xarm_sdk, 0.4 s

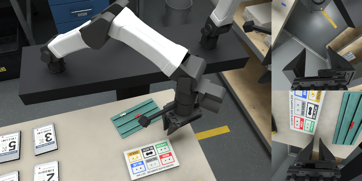R 395 28 48, 6 2 -100, -97 -24 -6, 18. L 340 320 198, 2 1 -100, -78 62 -1, 75. Camera 713 -149 726, -58 13 -80, 22 98 1
right.set_servo_cartesian([394.8, 27.9, 47.6, -176.4, 0.4, -76.3])
right.set_gripper_position(201)
left.set_servo_cartesian([340.4, 319.7, 197.6, -179.4, 1.4, -128.5])
left.set_gripper_position(850)

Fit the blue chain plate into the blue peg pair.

right.set_servo_cartesian([364.6, 80.3, 33.9, -177.9, 1.1, -72.9])
left.set_servo_cartesian([340.3, 319.6, 197.7, -179.4, 1.4, -128.5])
